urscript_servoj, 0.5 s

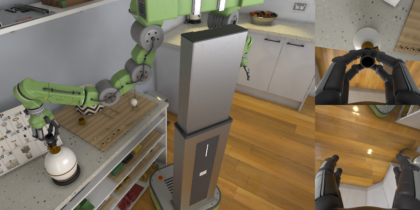R joints 66 -8 33 87 59 -146 -53, 232 -542 939, 0 0 -100, 71 71 0, 126, tips 18 -74 147, 18 74 147, -18 74 147, -18 -74 147. L joints 91 19 35 63 112 158 148, 70 700 1038, 0 0 -100, 61 -79 0, 11, tips 18 14 146, 18 -12 146, -18 -11 146, -18 11 146. Torso joints 829. Base. Camera -762 535 1734, 72 -32 -61, -42 -90 -3
servoj([1.1558, -0.1348, 0.5685, 1.5137, 1.0221, -2.5477, -0.9199]) # right
rq_move(0) # right
set_thumb([0.018, -0.074, 0.147]) # right
set_index([0.018, 0.074, 0.147]) # right
set_middle([-0.018, 0.074, 0.147]) # right
set_ring([-0.018, -0.074, 0.147]) # right
servoj([1.5907, 0.3327, 0.6076, 1.0919, 1.9471, 2.7511, 2.5861]) # left
rq_move(233) # left
set_thumb([0.018, 0.014, 0.146]) # left
set_index([0.018, -0.012, 0.146]) # left
set_middle([-0.018, -0.011, 0.146]) # left
set_ring([-0.018, 0.011, 0.146]) # left
set_torso([0.829])
set_base([0.000, 0.000, 0.0000])

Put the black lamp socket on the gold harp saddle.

servoj([1.1557, -0.1355, 0.5695, 1.5136, 1.0227, -2.5483, -0.9192]) # right
servoj([1.5897, 0.2824, 0.7515, 0.9493, 2.0610, 2.6200, 1.7820]) # left
rq_move(255) # left
set_thumb([0.017, 0.002, 0.141]) # left
set_index([0.019, 0.007, 0.137]) # left
set_middle([-0.017, 0.002, 0.141]) # left
set_ring([-0.017, -0.006, 0.138]) # left
